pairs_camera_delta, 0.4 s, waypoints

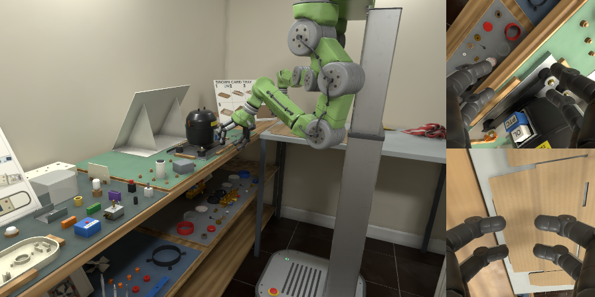R 357 -195 1919, -4 96 26, 85 17 -50, 28, tips 18 -22 130, 18 22 130, -18 22 131, -18 -22 131. L 26 -26 1246, -49 79 36, -83 -30 -48, 66, tips 18 41 146, 18 -41 147, -18 -40 147, -18 41 147. Base. Camera 1248, 2 -96 -29

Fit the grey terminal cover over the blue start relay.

R: position x=-2 y=+1 z=+1 rotation rx=-0.1 ry=+0.0 rz=-0.1 grip=+1 thumb thumb_x=+0 thumb_y=+0 thumb_z=+0 index index_x=+0 index_y=+0 index_z=+1 middle middle_x=+0 middle_y=+0 middle_z=+0 | L: position x=-80 y=+2 z=-6 rotation rx=-4.9 ry=-10.4 rz=-23.7 grip=-1 middle middle_x=+0 middle_y=+0 middle_z=+0 ring ring_x=+0 ring_y=+0 ring_z=+0 | base forward=+0 left=+0 turn_left=+0.0
